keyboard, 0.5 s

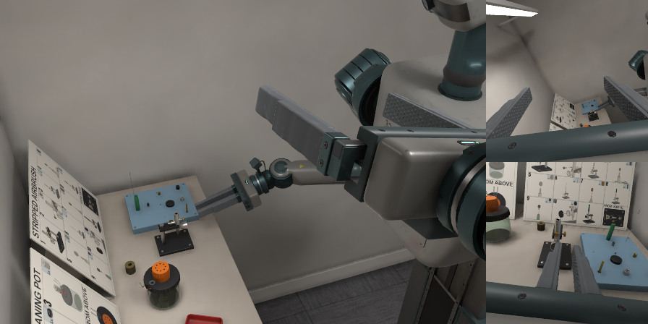R -122 990 1136, -91 29 -29, -29 4 96, 19. L 85 235 413, -39 16 91, 91 24 34, 128. Base. Camera 1078, 0 59 81, 100 0 0

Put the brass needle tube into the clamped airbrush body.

R> a21 r5 w32 i4 e4 l19 L> a1
